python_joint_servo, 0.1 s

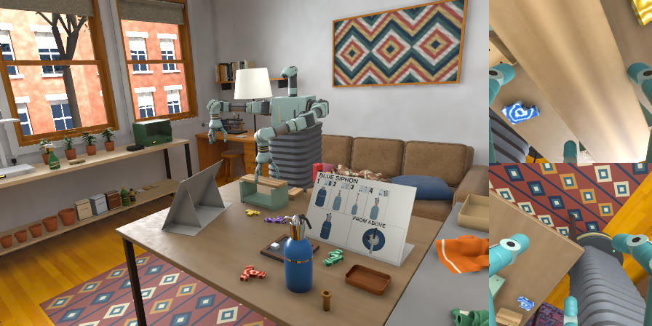R joints 101 69 -95 109 -122 115 5, 420 -391 298, 2 1 -100, -100 5 -2, 100, tips 0 -58 147, 51 29 146, -51 29 146. L joints 86 13 -102 55 -114 93 7, 614 114 154, 1 1 -100, 99 -13 0, 132, tips 0 75 146, 64 -37 147, -64 -37 147. Torso joints 411. Base. Camera 2078 1041 705, -78 -57 -26, -57 82 -7
right.servo_j([1.771, 1.206, -1.651, 1.911, -2.138, 2.002, 0.094])
right.gripper.move(0.100)
right.move_thumb(0.000, -0.058, 0.147)
right.move_index(0.051, 0.029, 0.146)
right.move_middle(-0.051, 0.029, 0.146)
left.servo_j([1.494, 0.233, -1.775, 0.961, -1.987, 1.616, 0.118])
left.gripper.move(0.132)
left.move_thumb(0.000, 0.075, 0.146)
left.move_index(0.064, -0.037, 0.147)
left.move_middle(-0.064, -0.037, 0.147)
torso.move(0.411)
base.move(0.000, 0.000, 0.000)

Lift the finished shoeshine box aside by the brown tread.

right.gripper.move(0.101)
right.move_thumb(0.000, -0.059, 0.146)
right.move_index(0.050, 0.029, 0.146)
right.move_middle(-0.051, 0.030, 0.147)
left.servo_j([1.568, 0.286, -1.768, 1.069, -1.979, 1.682, 0.214])
left.gripper.move(0.126)
left.move_index(0.060, -0.035, 0.147)
left.move_middle(-0.058, -0.034, 0.147)
